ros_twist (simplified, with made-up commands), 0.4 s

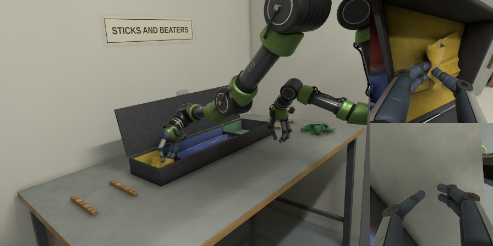R 366 -192 887, 0 0 -100, -97 25 0, 24, tips 0 -21 146, 12 20 146, -12 20 147. L 666 229 851, 0 43 -90, 0 90 43, 0, tips 0 8 144, 12 -5 147, -12 -5 146. Base. Camera -286 959 1295, 72 -65 -24, -68 -73 -8

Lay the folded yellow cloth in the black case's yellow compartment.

right_twist: {linear: {x: 0.000, y: 0.000, z: 0.000}, angular: {x: 0.00, y: 0.00, z: 0.00}}
right_gripper: {position: 0.024}
right_thumb: {thumb_x: 0.000, thumb_y: 0.000, thumb_z: 0.000}
right_index: {index_x: 0.000, index_y: 0.000, index_z: 0.000}
right_middle: {middle_x: 0.000, middle_y: 0.000, middle_z: 0.000}
left_twist: {linear: {x: 0.001, y: -0.035, z: -0.021}, angular: {x: 0.08, y: -0.05, z: -0.02}}
left_gripper: {position: 0.000}
left_thumb: {thumb_x: 0.000, thumb_y: 0.000, thumb_z: 0.000}
left_index: {index_x: 0.000, index_y: 0.000, index_z: 0.000}
left_middle: {middle_x: 0.000, middle_y: 0.000, middle_z: 0.000}
cmd_vel: {linear: {x: 0.000, y: 0.000}, angular: {z: 0.000}}
